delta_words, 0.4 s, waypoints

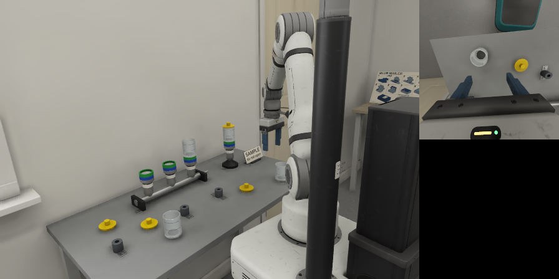R 235 422 1206, -1 100 -1, -72 -1 -70, 78. Base. Camera 585, -2 30 95, 100 6 0

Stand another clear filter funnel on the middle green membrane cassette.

R right 42 down 43 near 2 tipaway 0 B500500500
